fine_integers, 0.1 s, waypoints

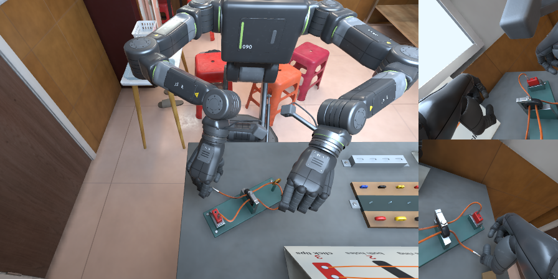R 656 -123 56, 7 9 -99, 91 -42 2, 7, tips 17 31 106, 18 63 108, 6 44 74, -10 40 66, -22 39 59. L 717 39 127, 39 -21 -90, -78 44 -44, 6, tips 17 -32 107, 18 -62 108, 6 -43 74, -10 -40 66, -21 -39 60. Base. Camera 903 -95 593, -60 -8 -80, -10 99 -2
65574,-12338,5601,-26099,-16634,-1723,664,1750,3144,10626,1797,6250,10771,630,4366,7413,-982,4041,6611,-2173,3894,5924,71697,3916,12726,-14475,24549,-5692,617,1740,-3169,10668,1804,-6245,10755,606,-4327,7434,-996,-4001,6614,-2102,-3867,5997,0,0,0

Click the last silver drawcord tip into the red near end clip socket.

64872,-12154,5106,-26872,-16746,-555,721,1775,3144,10670,1795,6214,10755,627,4377,7436,-983,4042,6615,-2138,3901,5792,71670,3879,12732,-14628,24457,-5665,623,1745,-3176,10667,1801,-6208,10781,603,-4338,7457,-1005,-4061,6531,-2072,-3865,5992,-12,15,0
